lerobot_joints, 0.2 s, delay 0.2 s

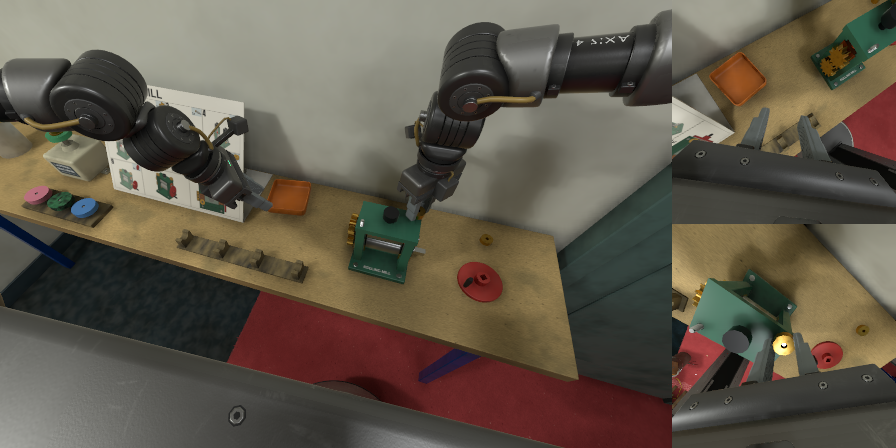R joints 107 9 -110 97 -70 14 133, 512 -71 1029, 0 0 -100, 71 -70 0, 27. L joints 101 60 -103 133 -56 -10 -69, 464 248 1046, 33 -39 -86, -76 -65 0, 41. Torso joints 798. Base. Head 12 54. Camera 121 16 1484, 57 12 -81, 21 -98 0
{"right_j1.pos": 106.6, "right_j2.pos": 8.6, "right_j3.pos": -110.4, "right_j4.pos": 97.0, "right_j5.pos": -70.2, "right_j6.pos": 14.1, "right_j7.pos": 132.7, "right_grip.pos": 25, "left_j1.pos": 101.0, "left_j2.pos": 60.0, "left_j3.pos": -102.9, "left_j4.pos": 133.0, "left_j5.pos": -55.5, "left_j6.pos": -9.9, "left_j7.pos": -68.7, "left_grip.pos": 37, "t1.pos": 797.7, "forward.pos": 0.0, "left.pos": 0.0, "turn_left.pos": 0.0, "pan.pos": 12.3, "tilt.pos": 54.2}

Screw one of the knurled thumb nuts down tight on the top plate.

{"right_j1.pos": 105.5, "right_j2.pos": 8.9, "right_j3.pos": -108.8, "right_j4.pos": 96.6, "right_j5.pos": -71.9, "right_j6.pos": 13.3, "right_j7.pos": 161.8, "right_grip.pos": 0, "left_j1.pos": 100.9, "left_j2.pos": 59.9, "left_j3.pos": -102.9, "left_j4.pos": 132.9, "left_j5.pos": -55.4, "left_j6.pos": -10.0, "left_j7.pos": -68.8, "left_grip.pos": 37, "t1.pos": 798.6, "forward.pos": 0.0, "left.pos": 0.0, "turn_left.pos": 0.0, "pan.pos": 12.3, "tilt.pos": 54.2}
